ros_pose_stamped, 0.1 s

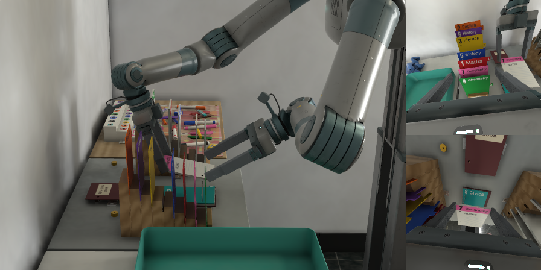R 565 10 117, -37 1 -93, -3 -100 0, 104. L 443 193 182, 86 0 -50, 0 -100 0, 128. Base. Camera 480 1567 760, -1 -94 -34, -100 1 1
right_pose: {position: {x: 0.5647, y: 0.0101, z: 0.1174}, orientation: {x: -0.982, y: 0.016, z: 0.189, w: 0.003}}
right_gripper: {position: 0.1039}
left_pose: {position: {x: 0.4434, y: 0.1927, z: 0.1820}, orientation: {x: 0.867, y: -0.002, z: 0.498, w: 0.001}}
left_gripper: {position: 0.1278}
base: {forward: 0.0000, left: 0.0000, turn_left: 0.000}

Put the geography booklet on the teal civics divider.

right_pose: {position: {x: 0.5557, y: 0.0093, z: 0.0991}, orientation: {x: -0.971, y: 0.015, z: 0.239, w: 0.006}}
right_gripper: {position: 0.0959}
left_gripper: {position: 0.1280}
base: {forward: 0.0001, left: 0.0000, turn_left: 0.000}
